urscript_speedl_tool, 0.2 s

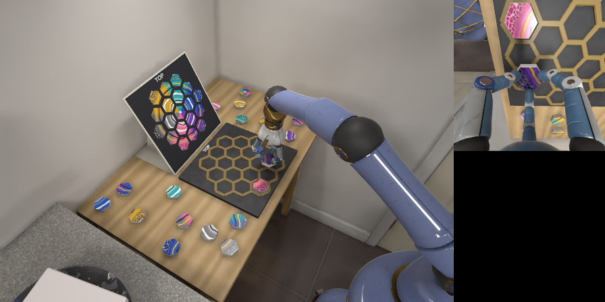R 140 811 715, -1 100 -2, -50 1 86, 34, tips 0 -25 147, 22 13 147, -22 13 147. Base. Camera 892, -1 74 67, 100 1 0

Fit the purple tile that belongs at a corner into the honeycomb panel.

speedl(in_tool([-0.110, 0.015, 0.033, 0.02, -0.01, 0.06]), a=5)
rq_move(220)
set_thumb([0.000, 0.000, 0.000])
set_index([0.000, 0.000, 0.000])
set_middle([0.000, 0.000, 0.000])
set_base([0.000, 0.000, 0.00])
